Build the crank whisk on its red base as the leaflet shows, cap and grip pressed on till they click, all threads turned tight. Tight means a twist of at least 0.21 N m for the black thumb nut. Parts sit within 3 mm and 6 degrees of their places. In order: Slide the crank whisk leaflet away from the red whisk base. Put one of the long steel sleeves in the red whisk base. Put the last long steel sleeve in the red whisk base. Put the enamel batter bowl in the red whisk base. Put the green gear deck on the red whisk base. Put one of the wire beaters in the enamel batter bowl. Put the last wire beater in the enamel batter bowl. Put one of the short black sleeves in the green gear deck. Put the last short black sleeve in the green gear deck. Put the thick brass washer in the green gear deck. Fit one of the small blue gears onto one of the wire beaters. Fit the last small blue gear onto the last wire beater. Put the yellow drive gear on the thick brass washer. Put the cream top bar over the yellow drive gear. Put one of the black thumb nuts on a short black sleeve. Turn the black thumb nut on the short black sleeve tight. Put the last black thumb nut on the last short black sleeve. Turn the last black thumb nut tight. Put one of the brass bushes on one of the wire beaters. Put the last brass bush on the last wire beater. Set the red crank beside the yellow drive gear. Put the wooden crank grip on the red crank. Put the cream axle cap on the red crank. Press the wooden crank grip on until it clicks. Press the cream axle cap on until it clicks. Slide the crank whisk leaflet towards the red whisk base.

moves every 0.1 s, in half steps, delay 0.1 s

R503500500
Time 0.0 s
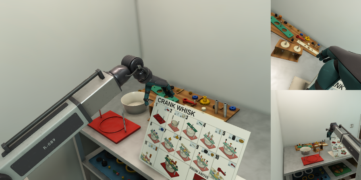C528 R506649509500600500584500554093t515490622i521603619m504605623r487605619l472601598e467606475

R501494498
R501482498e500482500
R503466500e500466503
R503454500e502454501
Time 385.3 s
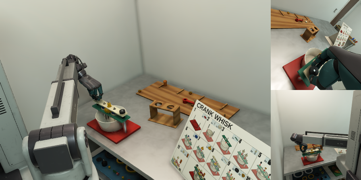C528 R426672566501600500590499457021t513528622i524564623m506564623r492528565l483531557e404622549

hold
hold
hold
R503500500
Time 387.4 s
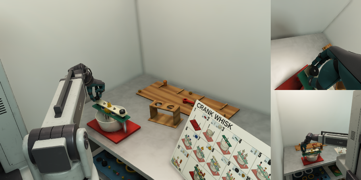C528 R425672566500600499531500595031t515524622i524569623m506570623r492528568l483531559e422622513

R503498500500392503500l500501507
R503498500500392503500r500501503l500502504
R504498498500392503500r500501502l500501502
R504498498499392504500r500501502l500501502
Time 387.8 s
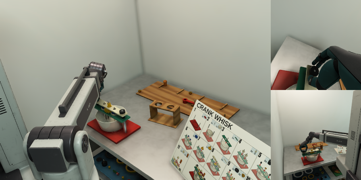C528 R425672566501600500455500589030t516524622i524569623m506570623r491530575l482532567e439622517

R504498498499398504500r500501502
R503498500499434502500l500500502
R503498500499474502500
hold
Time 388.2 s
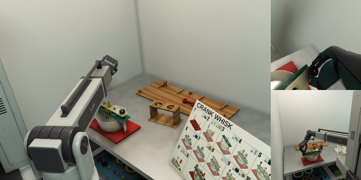C528 R426672566500600501410500543030t516524622i524569623m506570623r491531578l482532569e448622532

Rl500500501
Rt499501500i500499500m500499500l500500501
R503500500499502502500t499504500i500495500m500495500
R503500500499506502500
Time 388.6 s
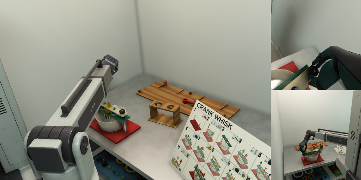C528 R425672565500600500409500541030t515525622i524569623m506570623r491531578l482532570e449622532

Rt500499500i500495500m500495500
R503500500500512500500i500495499m500495500
R503500500500548500500i500495499m500500499
R501500498500584500500t500503500i499499500m500499500
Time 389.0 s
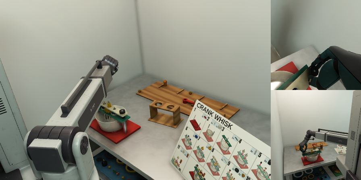C528 R425672566499600500413500549025t515524622i524563623m506565623r491531578l482532570e448622531

R503500500500602500500t501510498i499497499m500496498r500500497l501500499
R504500501500606500500t501515497i498495499m500492498r500499496l502499496
R504500501501608498500t501515496i499493499m499491497r500499496
R504498501501608498500i499492499m499490497r500499496l502499496
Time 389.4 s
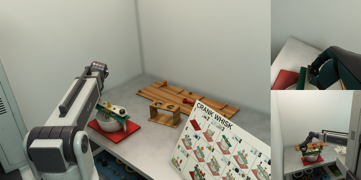C528 R425672566499600499469501595022t515528622i524563623m507566623r492531576l482532568e438622517

R504498501501608498500r500499496l501499496
R506500499501606498500r500499496l501499496
R506498499501606498500r500499496l501499496
R506498499501608498500r500499496l501500496
